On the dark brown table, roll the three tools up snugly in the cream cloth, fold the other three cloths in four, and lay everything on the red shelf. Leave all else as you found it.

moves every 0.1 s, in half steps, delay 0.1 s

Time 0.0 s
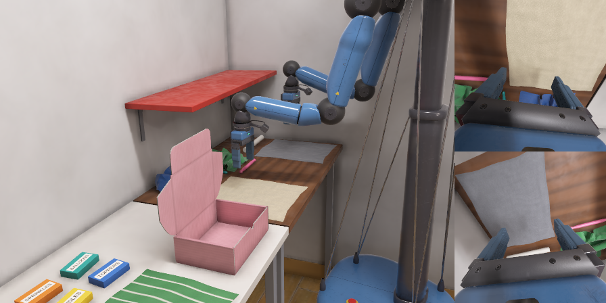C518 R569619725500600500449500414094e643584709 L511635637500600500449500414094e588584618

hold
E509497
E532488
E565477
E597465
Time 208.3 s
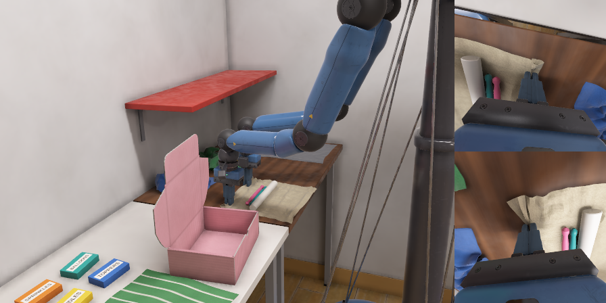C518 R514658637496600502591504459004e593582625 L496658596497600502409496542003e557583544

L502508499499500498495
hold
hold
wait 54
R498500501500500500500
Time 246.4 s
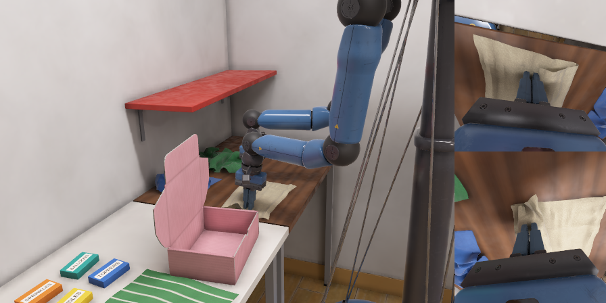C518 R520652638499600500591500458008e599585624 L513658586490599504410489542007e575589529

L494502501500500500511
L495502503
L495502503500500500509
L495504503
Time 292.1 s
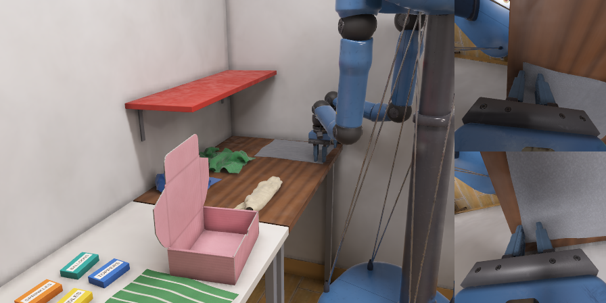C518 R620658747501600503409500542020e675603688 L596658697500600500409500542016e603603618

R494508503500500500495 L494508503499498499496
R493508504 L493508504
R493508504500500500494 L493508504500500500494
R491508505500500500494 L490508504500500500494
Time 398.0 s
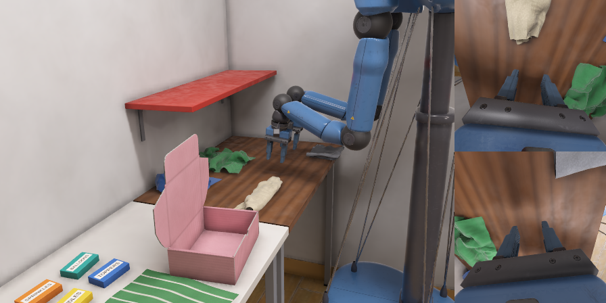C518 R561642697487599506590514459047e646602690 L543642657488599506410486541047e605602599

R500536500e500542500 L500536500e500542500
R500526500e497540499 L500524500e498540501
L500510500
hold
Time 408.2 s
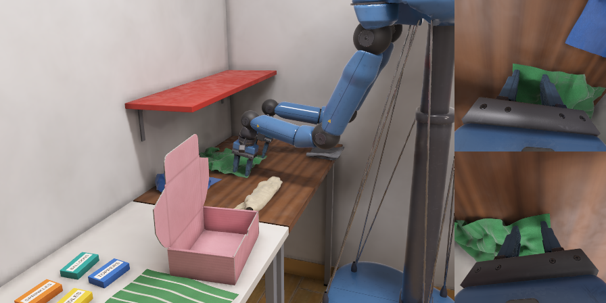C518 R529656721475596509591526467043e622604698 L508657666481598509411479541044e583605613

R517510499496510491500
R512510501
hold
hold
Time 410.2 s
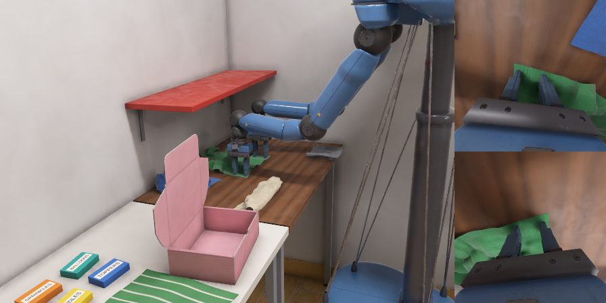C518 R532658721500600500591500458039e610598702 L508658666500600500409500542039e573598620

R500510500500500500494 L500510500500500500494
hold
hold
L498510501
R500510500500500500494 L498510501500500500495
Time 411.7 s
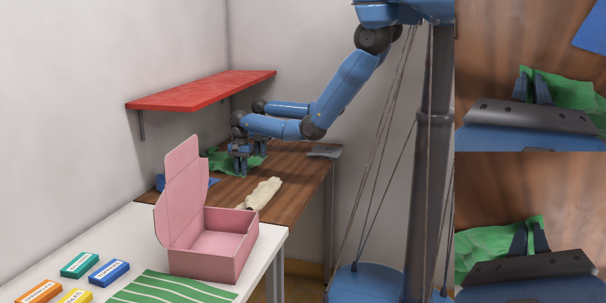C518 R532658721500600500591500459018e610598702 L508658666500600500409500542017e573598620

hold
R500510500500502500494 L498510501500500500495
hold
R500510500500500500500
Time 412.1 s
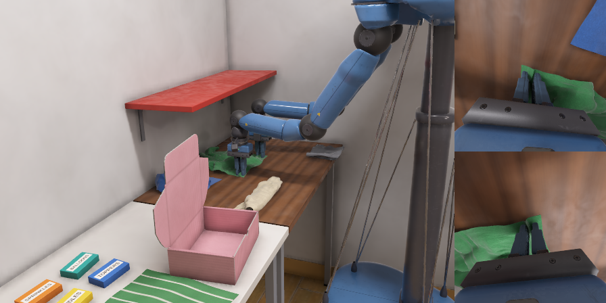C518 R532658721500600500591501458012e610598702 L508658666500600500409500542013e573598620

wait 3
R500510500499500498494 L500510500500500500494
R500510500499500498494 L500510500500500500494
R501510502500500500494 L498510501502498499494
hold
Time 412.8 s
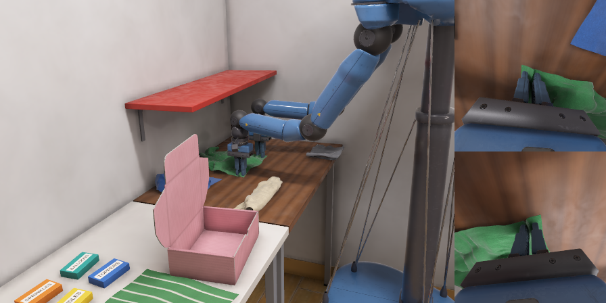C518 R532658721500600500591500458012e610598702 L508658666500600500409500542006e573598620

L497510499500500500500
hold
hold
R500510500499500498495
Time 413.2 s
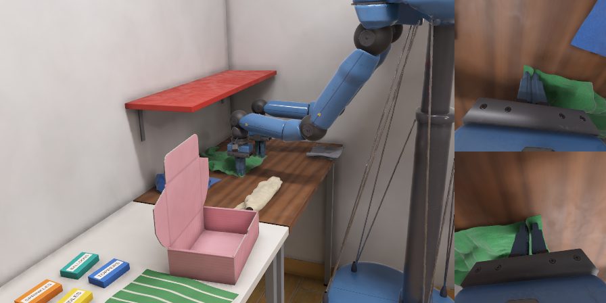C518 R532658721499600500591501459010e610598702 L508658666499600500409499542004e573598620

hold
hold
hold
hold
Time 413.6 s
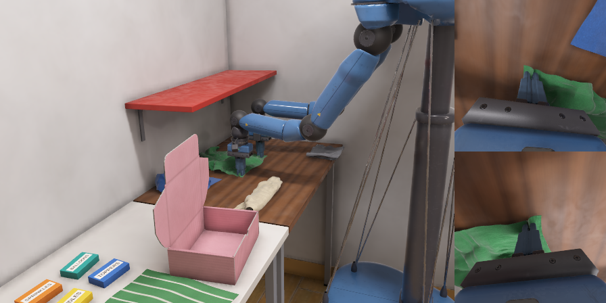C518 R532658721500600500591500459003e609597702 L508658666499600500409499542004e573598620

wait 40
R498502501500500500500 L498502501
hold
L498502501500500500495
hold
L500502500
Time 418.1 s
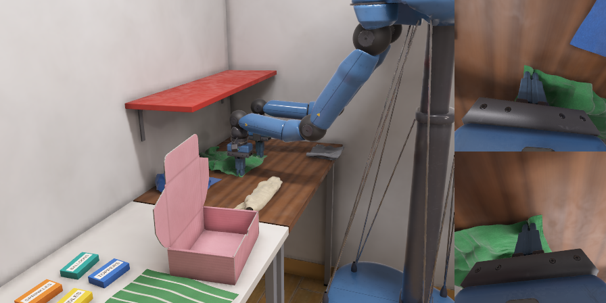C518 R532658721500600500591500459003e610598702 L508658666500600500409500542004e573598620

R500500500 L500500500
hold
hold
hold
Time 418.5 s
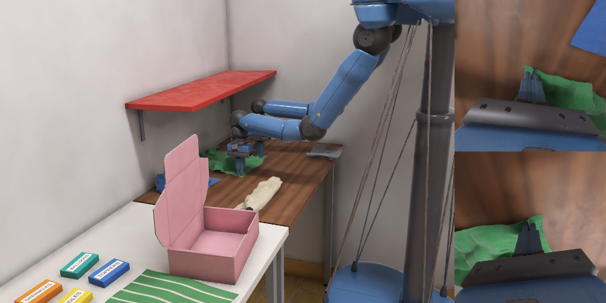C518 R532658721500600500591500459003e610598702 L508658666500600500409499542002e573598620

R500500500500500500506 L500500500500500500510
L500500500500500500506
hold
hold
R500500500500500500495 L500500500500500500494
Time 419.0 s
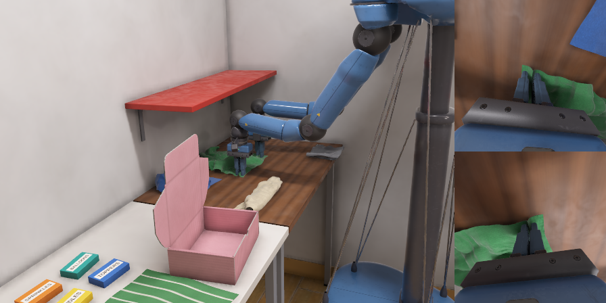C518 R532658721500600500591500459008e609598702 L508658666500600500409500542007e573598620

hold
L500500500500500500495
hold
hold
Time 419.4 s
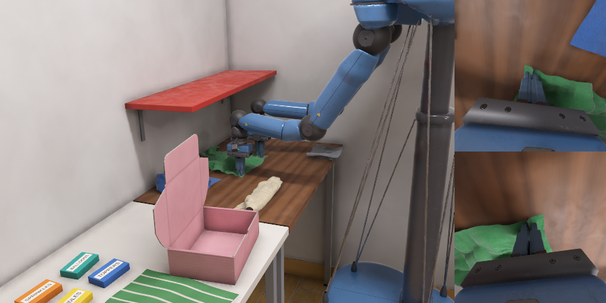C518 R532658721500600500591500459003e609597702 L508658666500600500409500542002e573598620

hold
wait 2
R507502497501500502500 L505502497501500502500
R514502496502500504500 L511500495502500504500
R521492493503500507500 L520492491503500507500
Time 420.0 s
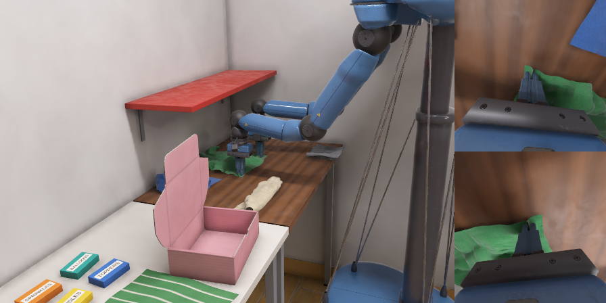C518 R532658721499600500591501459003e610598702 L508658666499600501409499542002e574599619

R528482489505500511500 L528482489505500511500
R534474487506500513500 L535474486505500511500
R539470484505500511500 L538470482505500511500
R543470483505500511500 L540470482505500511500
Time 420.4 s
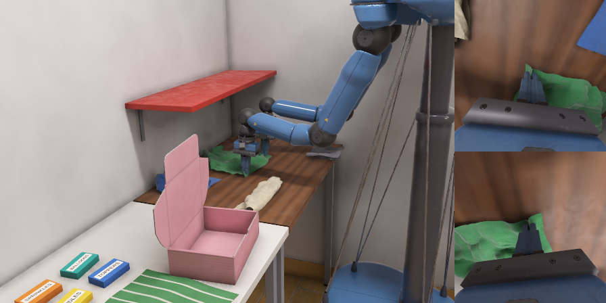C518 R539654718490599504591510459003e624605698 L515654663491599504410490541002e585605612

R541472483505500511500 L541472483505500511500
R543474483504500509500 L539474484504500509500
R543474483504500509500 L538474482504500509500
R543474484504500509500 L540474482504500509500
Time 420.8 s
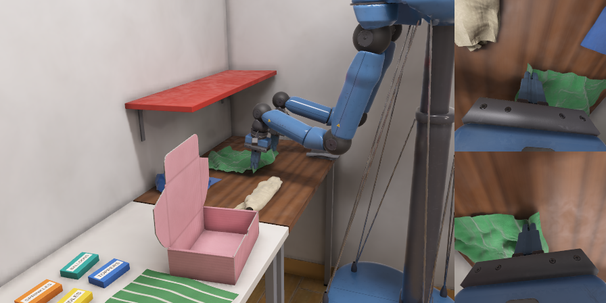C518 R547648715483598507589518459003e633609695 L523648660484598508411482541002e593609607

R543472484504500509500 L543472483504500509500
R543472483504500509500 L541472483504500509500
R543474483503500507500 L541474483504500509500
R543474483503500507500 L542474481503500507500
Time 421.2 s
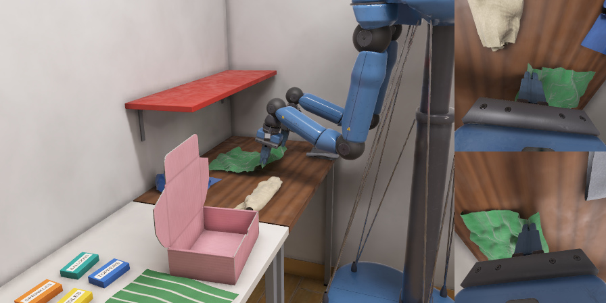C518 R557642711476597511588526460003e645611692 L532642656477597511412474540002e603611600

R541474483503500507500 L542472481503500507500
R543474483503500507500 L543472483503500507500
R543474483503500507500 L543474483503500507500
R539476484503500507500 L539478484503500507500
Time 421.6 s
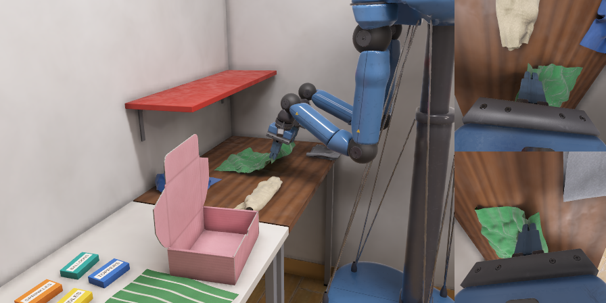C518 R568635707470594513586533461003e659612690 L542635652470594514414467539002e613612591

R532480488503500505500 L532480488503500505500
R523486492502500504500 L522486490502500504500
R513492494502500504500 L513492494501500502500
hold
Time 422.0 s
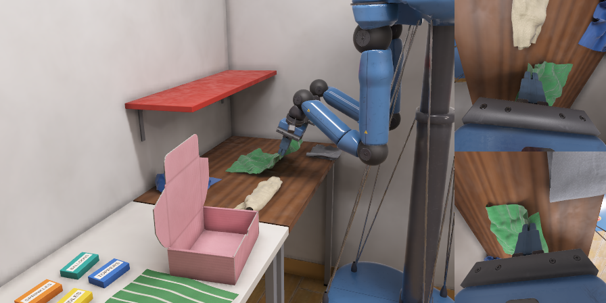C518 R574632705466593515585537461003e665612689 L548632649466593515415463539002e617612587

R500498500 L502500499
hold
hold
L500500500501500502500
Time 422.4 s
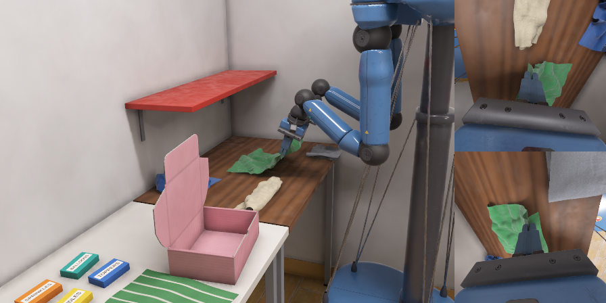C518 R574631704465593515584538462003e666611689 L549631649466593516416463539002e617612586

L500498500
R500492500e498492501 L500492500e500492500
R500480500e498480501 L500480500e498480501
R500468500e500468500 L500468500e500468500
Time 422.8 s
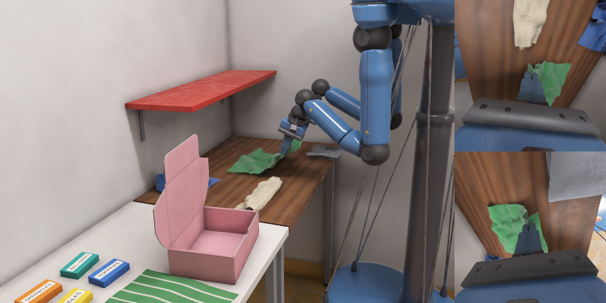C518 R574630704466593515584538462003e666611689 L549630649466593516416462539002e617611586

R502458499e498462501 L500458500e499462503
R502448499e494460501 L500448500e495460504
R500454500e494460501 L500452500e497460503
R500460500e498460501 L500460500e500460500
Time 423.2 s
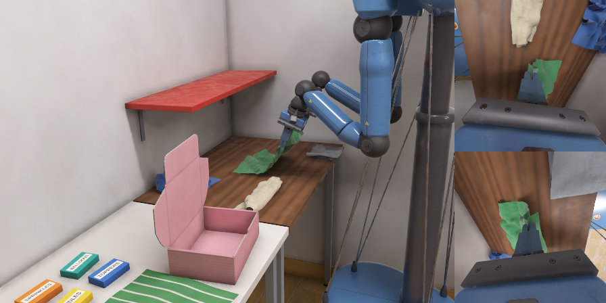C518 R574621704466593515584538462003e665603689 L549621649466593516416462539002e617603587

R500462500e500460500 L500462500e500460500
R500460500e500460500 L500460500e500460500
R500460500e498460501 L500460500e500460500
R500460500e498460501 L500460500e500460500
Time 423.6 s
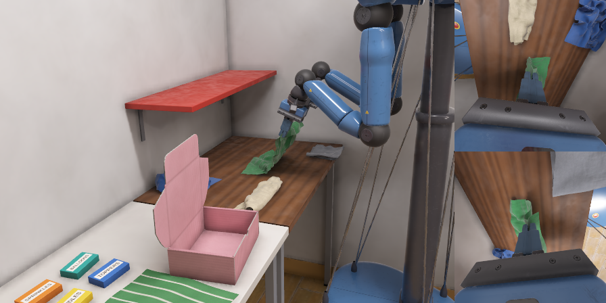C518 R574612704466593515584538462003e665594689 L549612649466593516416462539002e617595587

R500460500e500460500 L500460500e500460500
R502462499e500460500 L500462500e500460500
R502462499e500460500 L500462500e500460500
R500462500e500460500 L502462499e502460499
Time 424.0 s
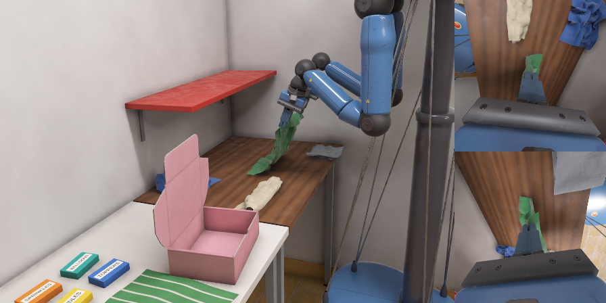C518 R574603704466593515584538462003e665586689 L549603649466593516416462539002e617586587

R500460500e498460501 L502460499e500460500
R500462500e500460500 L500462500e500460500
R500470500e504460500 L500470500e503460497
R500482500e506468499 L500482500e505468496
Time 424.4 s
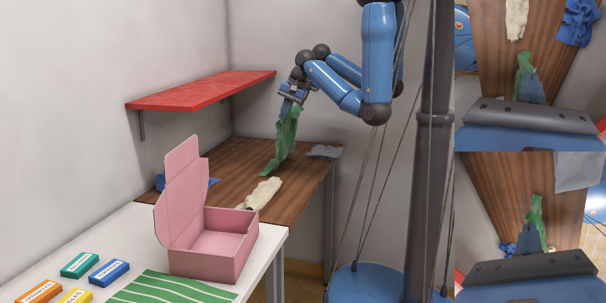C518 R574595704466593515584538462003e665577689 L549595649466593516416462539002e617577587

hold
hold
hold
hold
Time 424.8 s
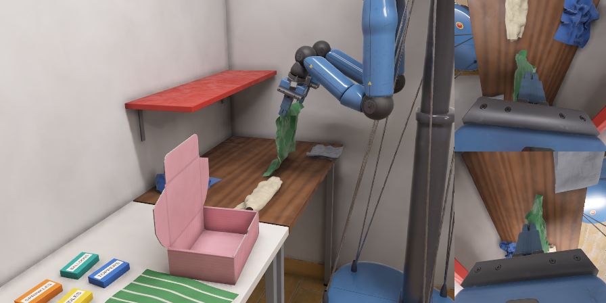C518 R574593704466593515584538462003e666573689 L549593649466593516416462539002e618573586

hold
hold
hold
R504498498 L504496498
R507494497 L507494497
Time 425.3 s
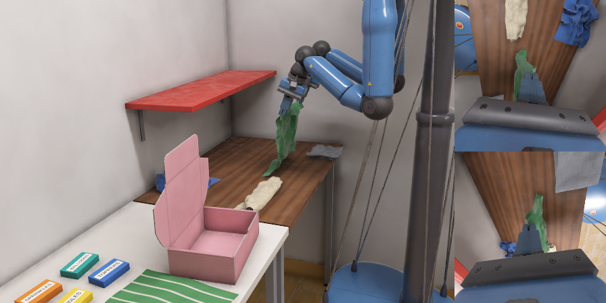C518 R574593704466593515584538462003e666573689 L549592649466593516416462539002e617573586

R515490493 L515490493
R520486491 L520486491
R525482488 L524482489
R527480487 L527478487
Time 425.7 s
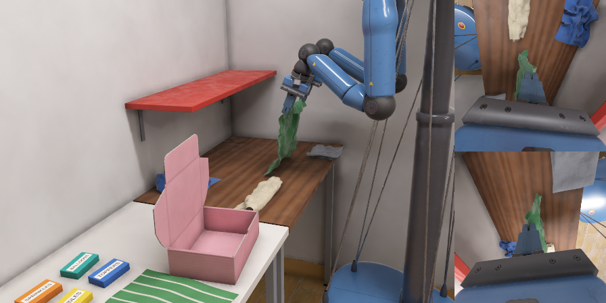C518 R578590703465593515584538462003e668573689 L552590647466593516416462539002e619573584

R527478487502502499500 L529478487
R527478487 L527480487499500498500
R525482487499500498500 L524482489
R522484490 L519484489
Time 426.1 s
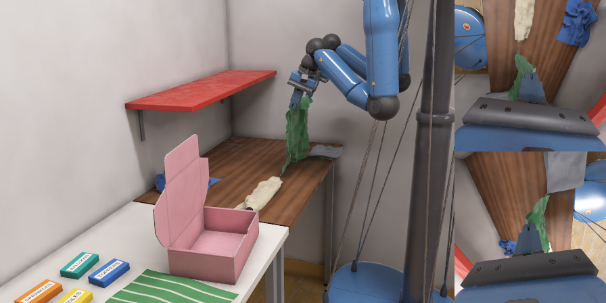C518 R584585699466593516584538461003e673572690 L559585644466593516416463539002e621572581

R515488493 L515488493
R509494496 L509494496
R504498498
L500498500
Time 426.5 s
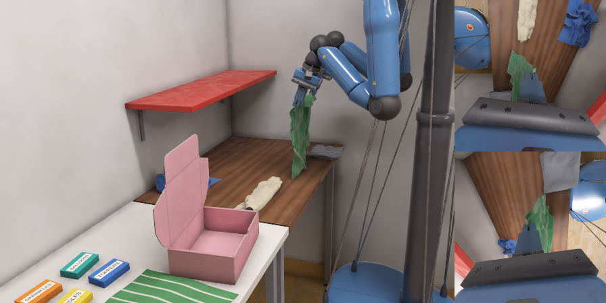C518 R587584698466593516584537461003e674572690 L561584643466593516416463539002e621572580

hold
hold
hold
hold
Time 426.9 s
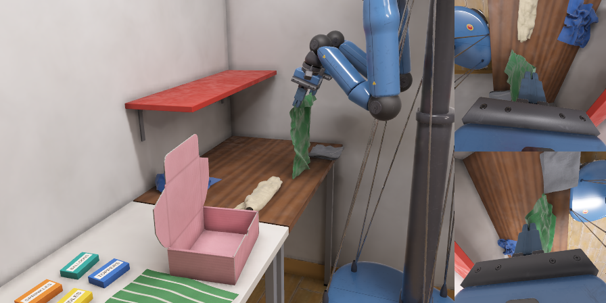C518 R587584698466593516584537461003e674572690 L561583643466593516416463539002e621572580

hold
hold
hold
hold
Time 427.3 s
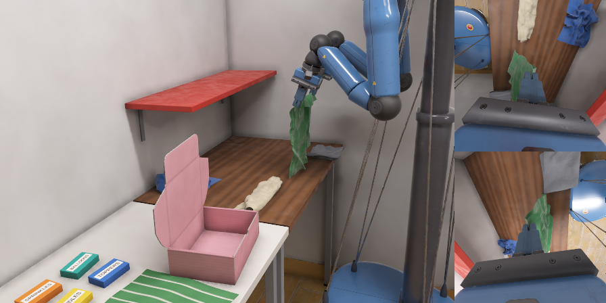C518 R587584698466593516584537461003e674572690 L561583643466593516416463539002e621572580

hold
hold
hold
hold
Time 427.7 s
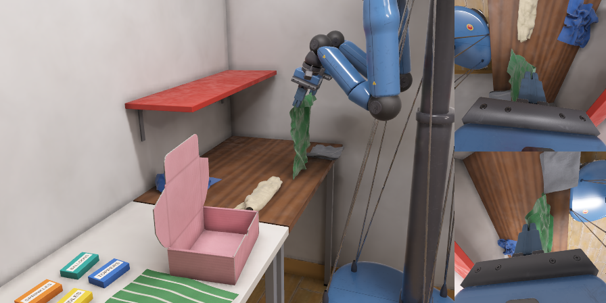C518 R587584698466593516584537461003e674572690 L561583643466593516416463539002e621572580

hold
hold
hold
hold
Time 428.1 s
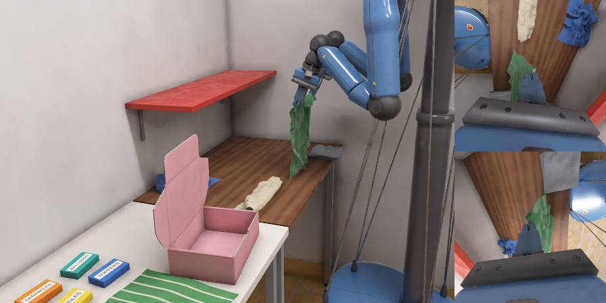C518 R587584698466593516584537461003e674572690 L561583643466593516416463539002e621572580

hold
hold
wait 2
R496496502501500502500 L496498502501500502500
R493492503 L493494503
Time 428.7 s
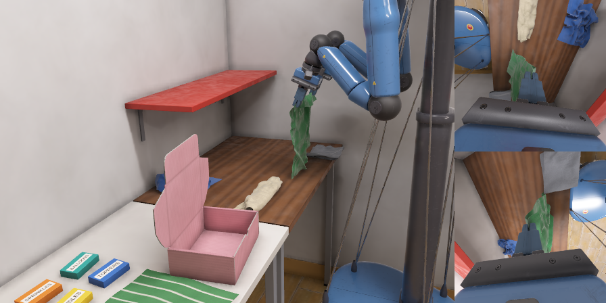C518 R587584698466593516584537461003e674572690 L561583643466593516416463539002e621572580

R485488507502500504500 L484488508502500504500
R476484511503500507500 L476482511503500507500
R469478514503500507500 L471478513503500507500
R467476515503500507500 L467476515503500507500
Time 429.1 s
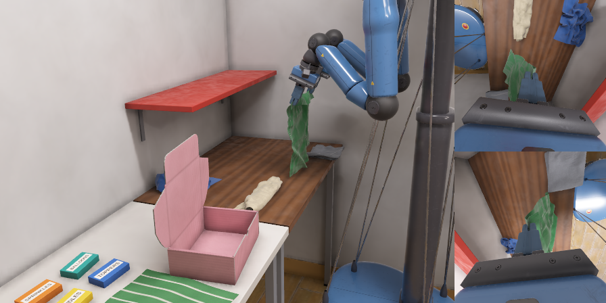C518 R583580700463591517583541462003e669573690 L557580645463591517417459538002e618573584

R469478514503500507500 L469478514503500507500
R475480512503500507500 L475480512503500507500
R484486508503500505500 L482486508503500505500
R491492504502500504500 L491492504502500504500
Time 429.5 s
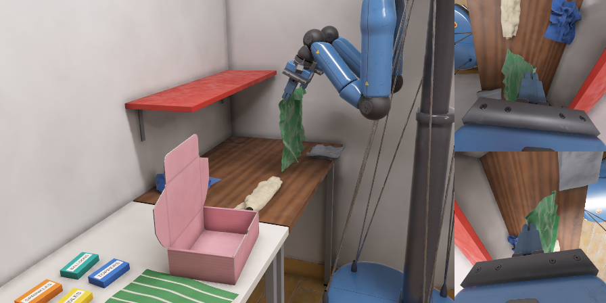C518 R577576703459589519581545463003e664573690 L551576648459589519419455537002e616573588

R496496502 L496496502
hold
R500498500
hold
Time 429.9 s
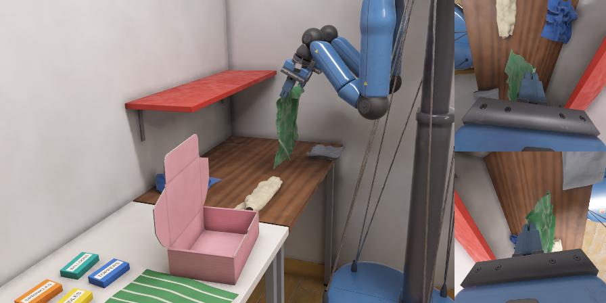C518 R576575704457588520580547463003e663573690 L550575648458588520420453537002e615573589

hold
hold
hold
B495501500
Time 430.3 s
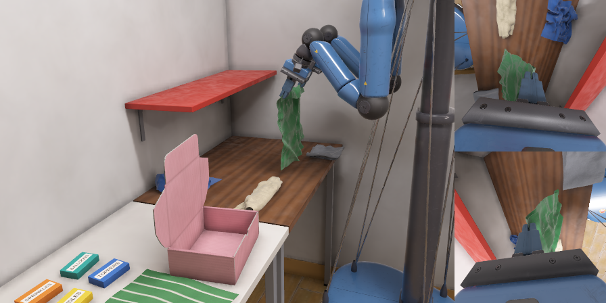C518 R575575704457588520580547463003e663573690 L550575648458588520420453537002e615573589

B482502500
L504498498 B466504500
B456505500
B455506500
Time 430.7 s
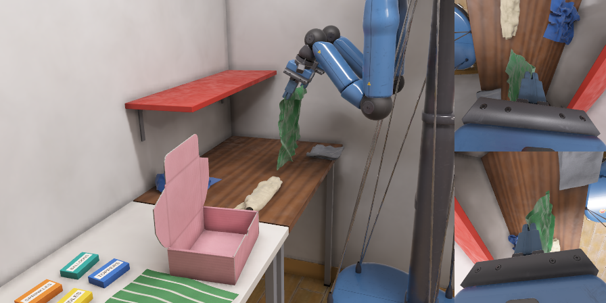C518 R580576701458589519581546463003e669573686 L554576646458589519419454537002e621573585

B463505500
B478503500
hold
hold
